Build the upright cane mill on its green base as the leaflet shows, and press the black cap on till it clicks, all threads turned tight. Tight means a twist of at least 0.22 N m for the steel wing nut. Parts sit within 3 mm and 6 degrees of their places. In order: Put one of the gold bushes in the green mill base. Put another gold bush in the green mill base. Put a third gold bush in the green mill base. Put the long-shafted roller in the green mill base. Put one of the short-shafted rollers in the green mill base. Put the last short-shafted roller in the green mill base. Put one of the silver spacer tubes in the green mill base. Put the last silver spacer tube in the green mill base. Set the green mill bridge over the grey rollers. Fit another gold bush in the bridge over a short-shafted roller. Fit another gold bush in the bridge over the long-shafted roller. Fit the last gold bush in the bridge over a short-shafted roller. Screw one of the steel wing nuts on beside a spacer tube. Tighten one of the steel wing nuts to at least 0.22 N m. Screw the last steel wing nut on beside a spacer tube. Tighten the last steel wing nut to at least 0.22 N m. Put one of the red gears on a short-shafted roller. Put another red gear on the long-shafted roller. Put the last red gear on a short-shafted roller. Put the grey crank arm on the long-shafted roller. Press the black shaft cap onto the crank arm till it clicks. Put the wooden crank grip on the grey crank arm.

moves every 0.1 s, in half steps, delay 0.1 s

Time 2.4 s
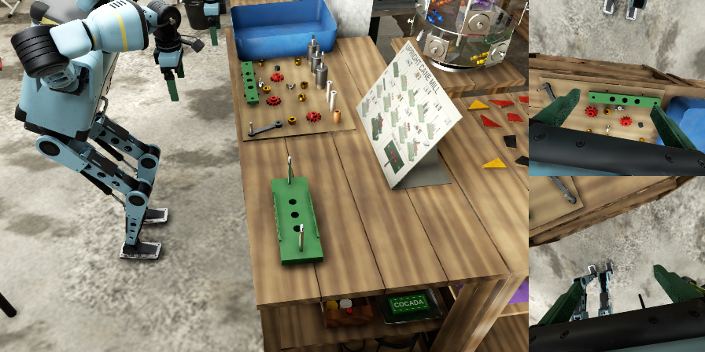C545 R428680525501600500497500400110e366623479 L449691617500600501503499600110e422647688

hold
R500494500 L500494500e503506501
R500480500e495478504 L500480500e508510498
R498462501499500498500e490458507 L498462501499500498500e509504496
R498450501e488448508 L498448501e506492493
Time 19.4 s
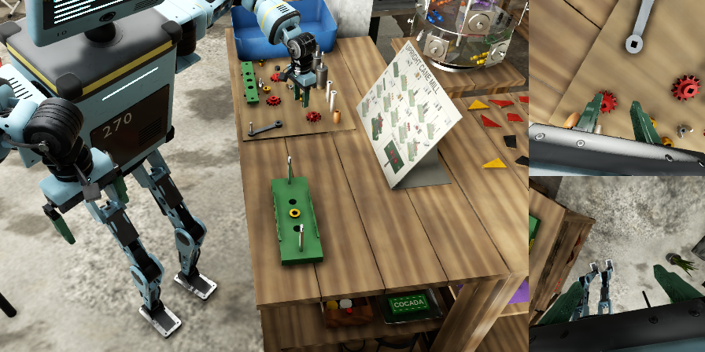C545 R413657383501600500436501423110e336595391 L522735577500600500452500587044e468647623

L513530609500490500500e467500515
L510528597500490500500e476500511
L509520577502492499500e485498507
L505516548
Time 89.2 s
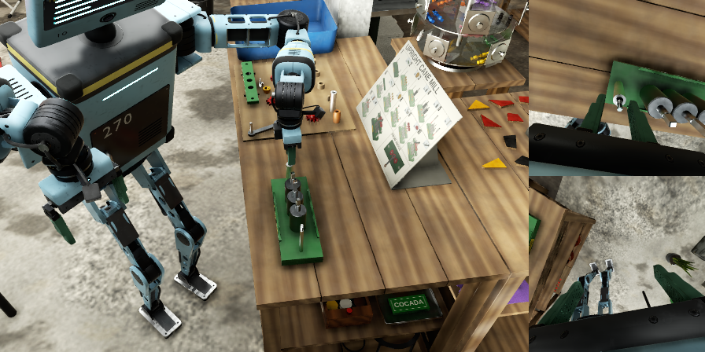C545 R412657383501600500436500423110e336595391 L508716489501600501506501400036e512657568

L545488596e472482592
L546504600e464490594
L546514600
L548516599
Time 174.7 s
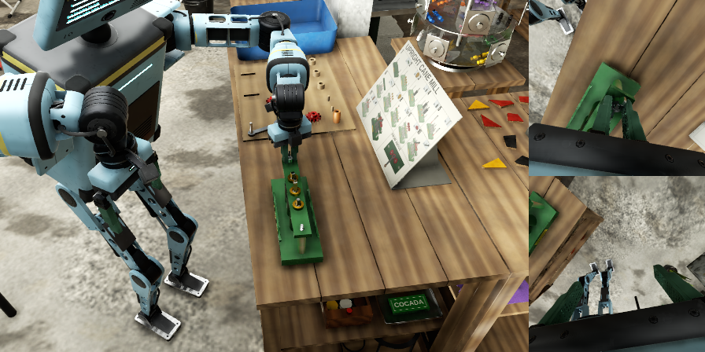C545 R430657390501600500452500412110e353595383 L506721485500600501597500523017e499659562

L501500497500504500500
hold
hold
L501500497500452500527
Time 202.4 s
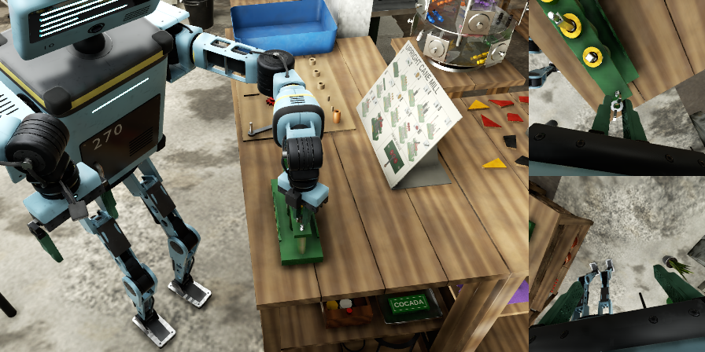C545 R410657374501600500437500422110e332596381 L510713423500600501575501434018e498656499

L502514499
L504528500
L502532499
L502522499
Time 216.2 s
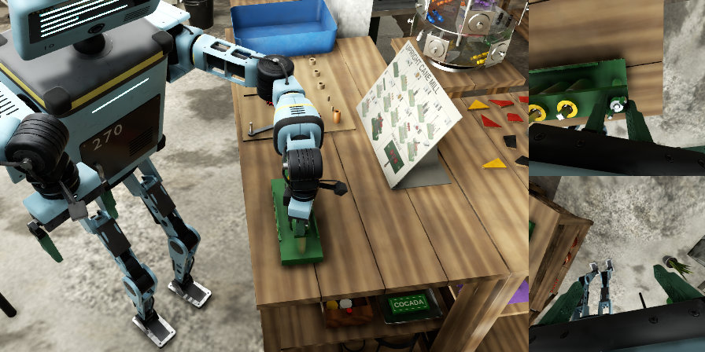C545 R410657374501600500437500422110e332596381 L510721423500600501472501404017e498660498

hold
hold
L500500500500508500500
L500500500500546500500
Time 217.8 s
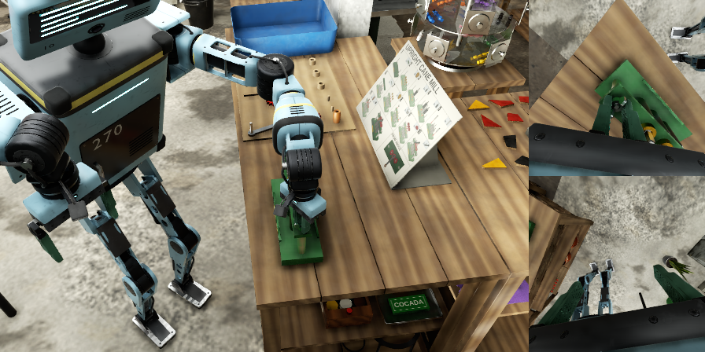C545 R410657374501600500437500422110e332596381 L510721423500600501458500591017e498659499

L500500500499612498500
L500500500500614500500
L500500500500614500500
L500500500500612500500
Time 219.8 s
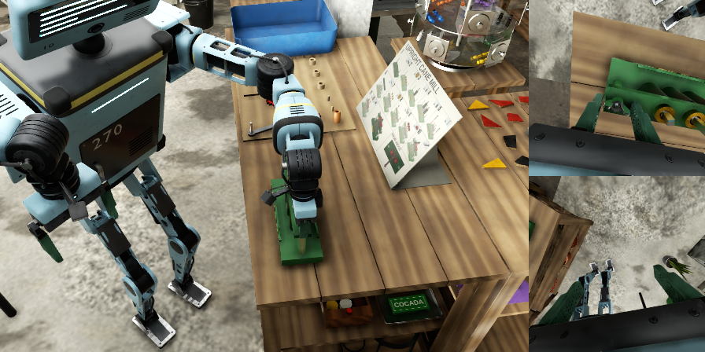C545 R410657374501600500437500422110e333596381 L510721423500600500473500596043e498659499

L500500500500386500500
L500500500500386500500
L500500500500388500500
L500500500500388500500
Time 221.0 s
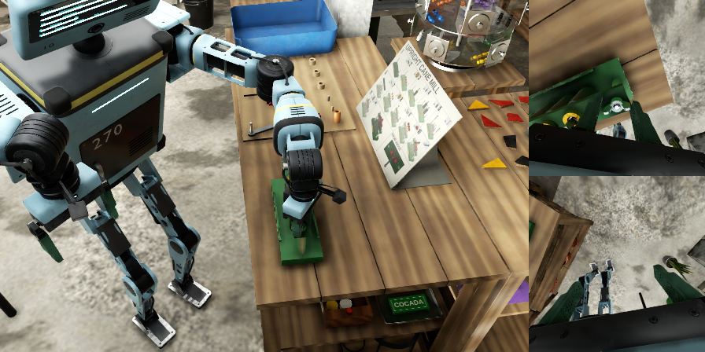C545 R410657374501600500437500422110e333596381 L510721423500600501465501406043e498660498

L500500500500388500500
L500500500500386500500
L500500500500386500500
L500500500500386500500
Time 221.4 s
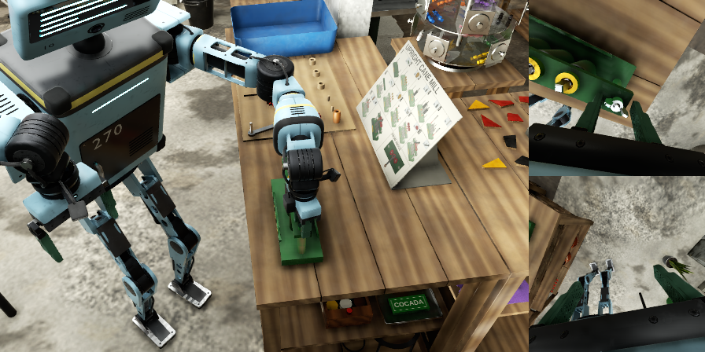C545 R410657374501600500437500422110e332596381 L510721423500600501546501411043e498660499

L500500500500386500500
L500500500500388500500
L500500500500396500500
L500500500500434500500
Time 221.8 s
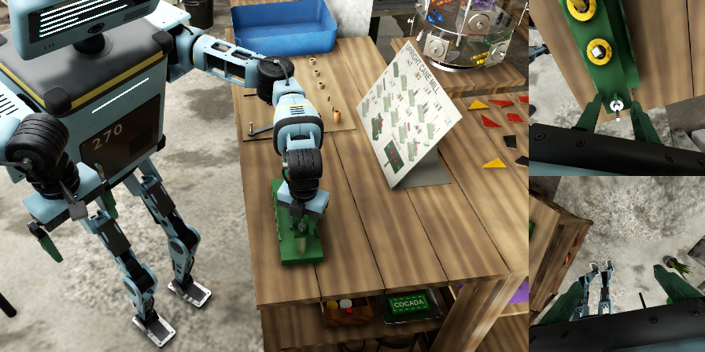C545 R410657374501600500437500422110e332596381 L510721423500600500596500473043e498661499

L500500500500474500500
hold
hold
L500500500500502500460
L500500500500500500460
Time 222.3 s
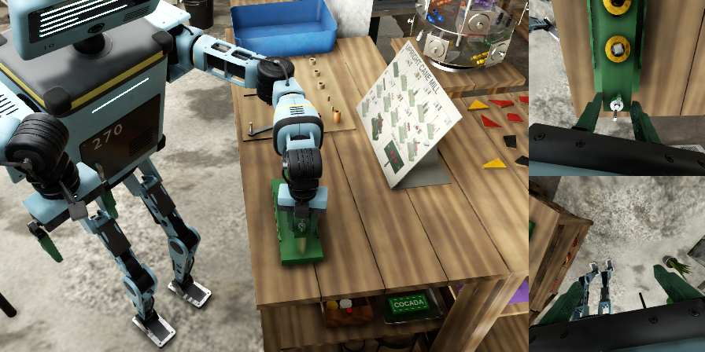C545 R410657374501600500437500422110e332596381 L510721423500600500599500484043e498661499

L500500500500500500460
L500500500500500500471
hold
hold
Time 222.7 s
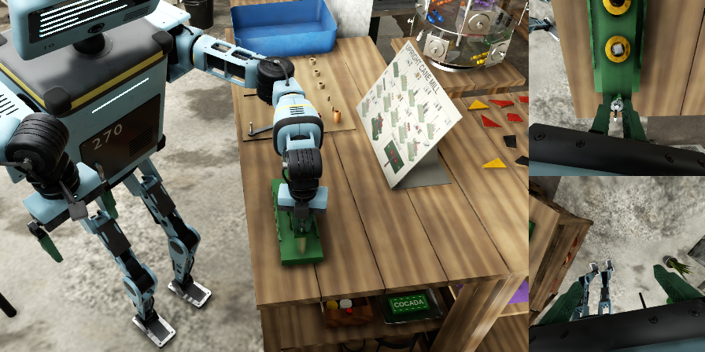C545 R410657374501600500437500422110e332596381 L510721423500600500599500484018e498661499

L500500500500508500500
L500500500500546500500
L498500501500588500500
L498500501500610500500
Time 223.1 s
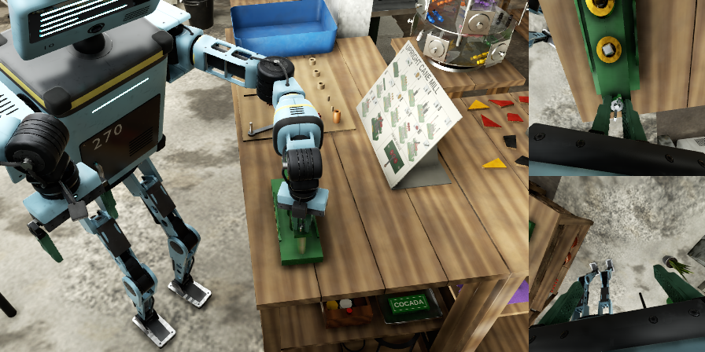C545 R410657374501600500437500422110e332596381 L510721423500600500588500453018e498661499

L498500501500614500500
L498500501500612500500
L498500501500614500500
L499500503500614500500
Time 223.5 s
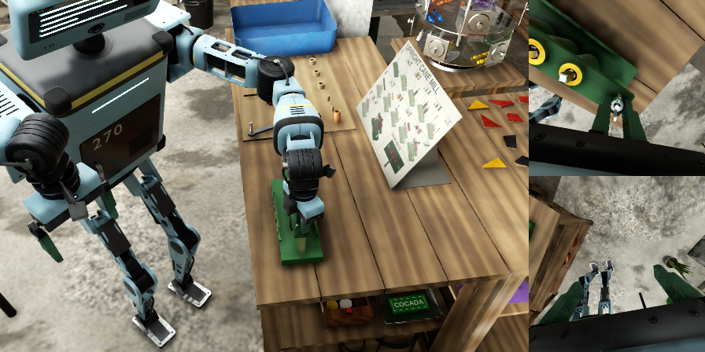C545 R410657374501600500437500422110e332596381 L510721423500600501524501403018e498660499

L499500503500614500500
L499500503500614500500
L499500503500614500500
L499500503500614500500
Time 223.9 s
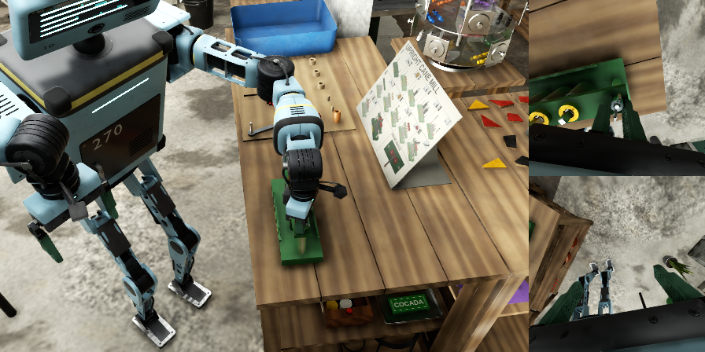C545 R410657374501600500437500422110e332596381 L510721423500600501443500418018e498660499

L499500503500612500500
L499500503500612500500
L499500503502614499500
L501500502502614499500
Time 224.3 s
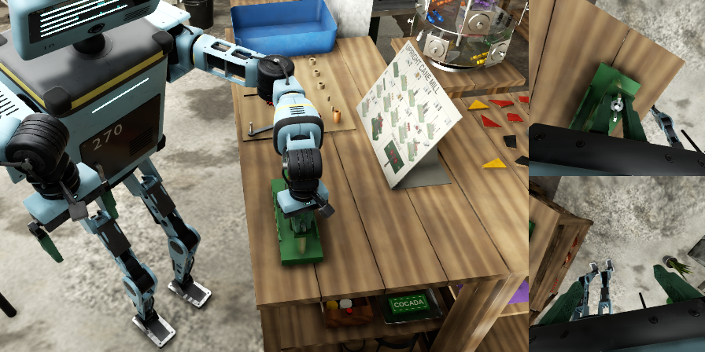C545 R410657374501600500437500422110e332596381 L510721423500600501401500487018e498660499

L501500502500614500500
L501500502500614500500
L501500502500614500500
L501500502502612499500
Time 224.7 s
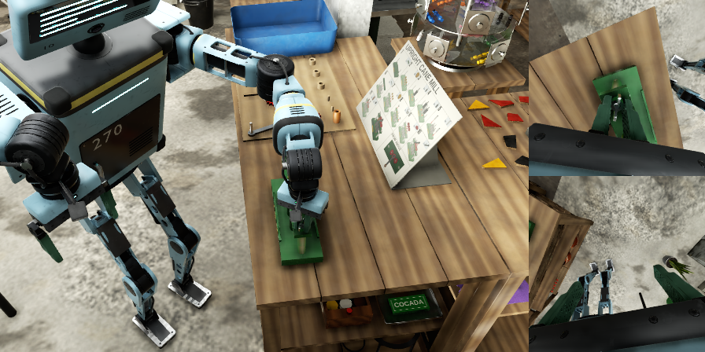C545 R410657374501600500437500422110e332596381 L510721423500600500424500565018e498660499

L501500502501612497500
L501500502500614500500
L501500502500614500500
L500500500500614500500
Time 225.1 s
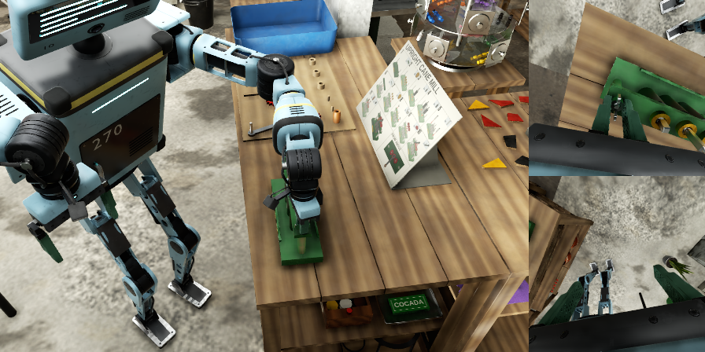C545 R410657374501600500437500422110e332596381 L510721423501600500497500600018e498659499

L500500500500612500500
L500500500500614500500
L500500500502614499500
L500500500502612499500
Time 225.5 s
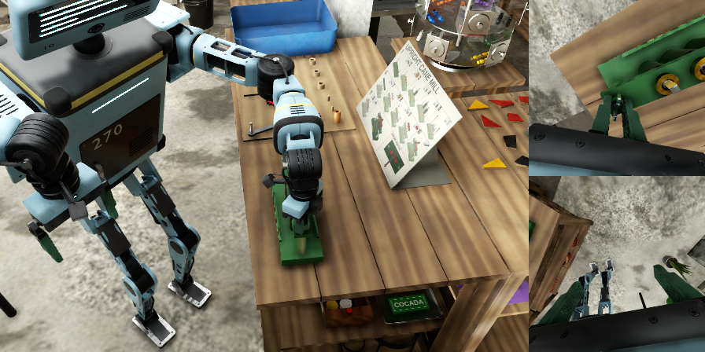C545 R410657374501600500437500422110e332596381 L510721423500600500572500569018e498659499

L500500500500606500500
L500500500500568500500
hold
hold
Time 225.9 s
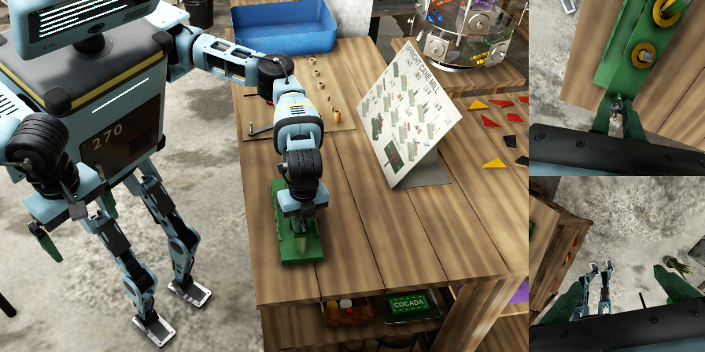C545 R410657374501600500437500422110e332596381 L510721423500600500597500525018e498659499

hold
L500500500500454500526e501492502
L500500500500408500500
L501500502500388500500
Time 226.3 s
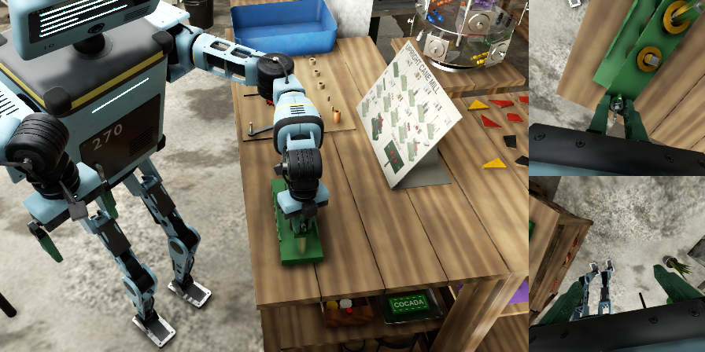C545 R410657374501600500437500422110e333596381 L510721423500600500584500555036e498658499

L501500502500386500500
L501500502500386500500
L500500500500386500500
L500500500500388500500
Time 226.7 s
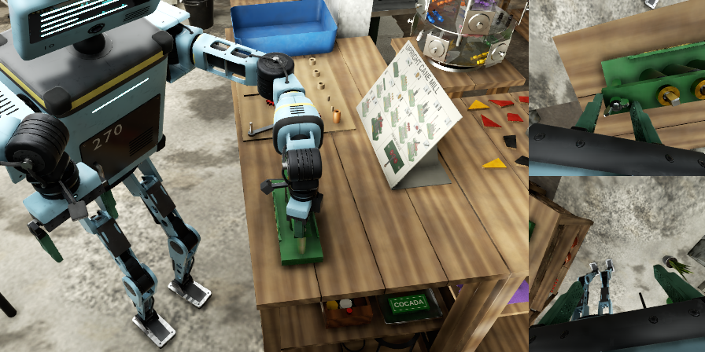C545 R410657374501600500437500422110e332596381 L510721423501600501515499599044e498659499

L500500500500386500500
L500500500498386501500
L500500500498388501500
L501500502500388500500
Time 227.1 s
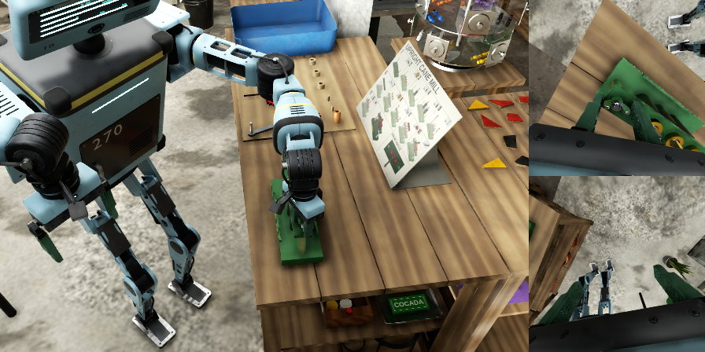C545 R410657374501600500437500422110e332596381 L510721423500600500437500577044e498659499

L498500501500386500500
L498500501500386500500
L500500500500386500500
L500500500500388500500
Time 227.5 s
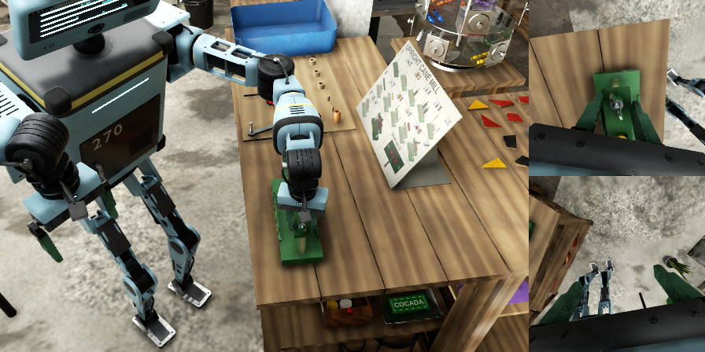C545 R410657374501600500437500422110e332596381 L510721423500600501400500505044e498660499

L498502501500386500500
L498500501500386500500
L500500500500386500500
L500500500500386500500e499494498
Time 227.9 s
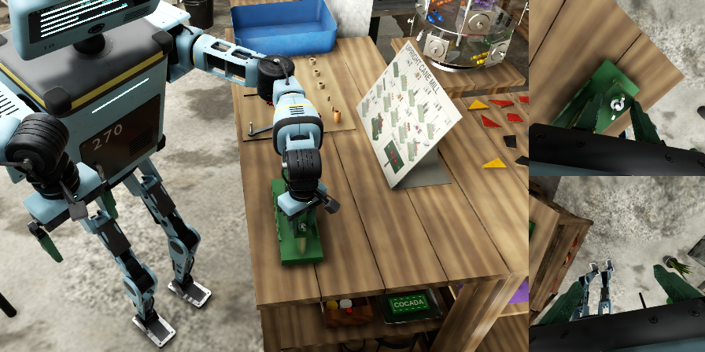C545 R410657374501600500437500422110e332596381 L510721423500600501430501429044e498660499

L500500500500386500500
L499498498500388500500
L499502498500388500500
L500500500500386500500
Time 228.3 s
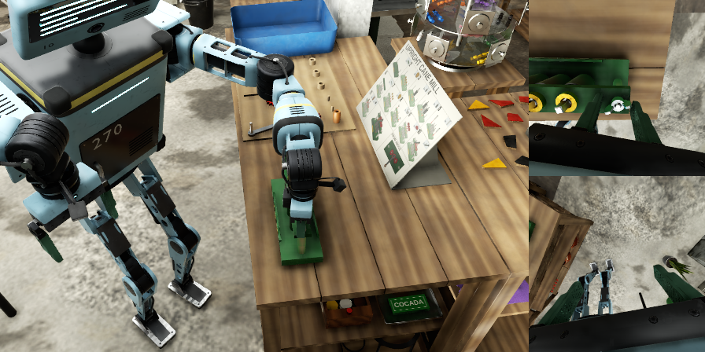C545 R410657374501600500437500422110e333596381 L510721423500600501506501400044e498660499

L500500500500386500500
L500500500500386500500
L502500499500388500500
L502500499500388500500
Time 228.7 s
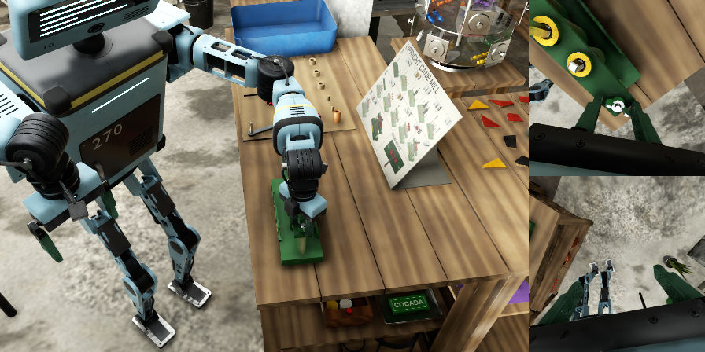C545 R410657374501600500437500422110e332595381 L510721423500600501578500438044e498660499

L500500500500396500500
L500500500500432500500
hold
hold
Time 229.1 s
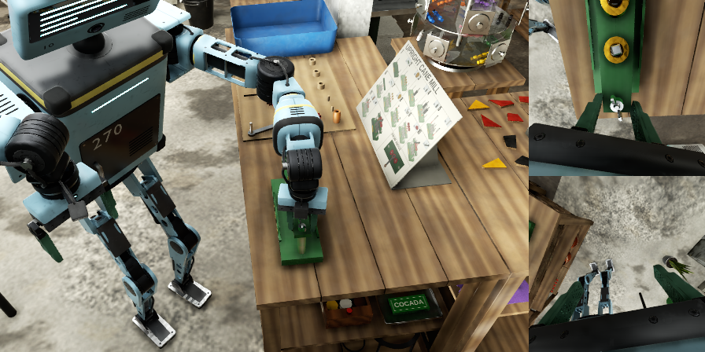C545 R410657374501600500437500422110e332595381 L510721423500600501599500484044e498661499

hold
L500500500500500500460
L500500500500500500460
L500500500500500500463
hold
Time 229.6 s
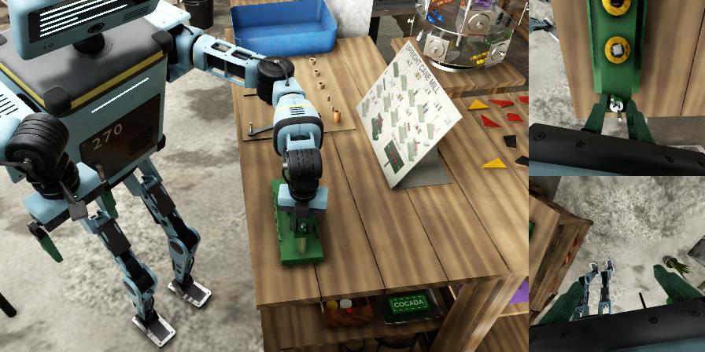C545 R410657374501600500437500422110e332595381 L510721423500600501599500484018e498661499

hold
hold
L500500500500524500500
L500500500500568500500
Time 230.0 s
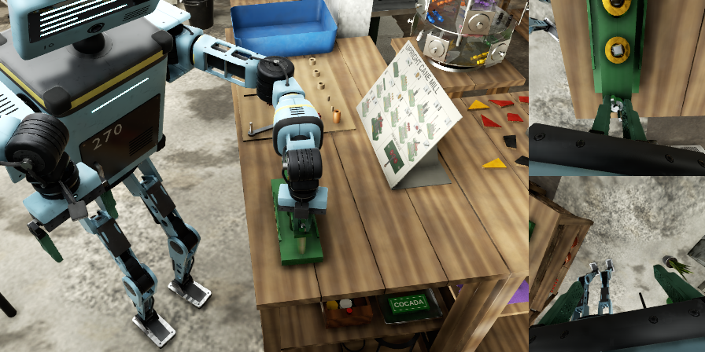C545 R410657374501600500437500422110e332595381 L510721423500600501597500477017e498661499

L500500500500598500500
L497500499500606500500
L497500499500608500500
L497500499500610500500
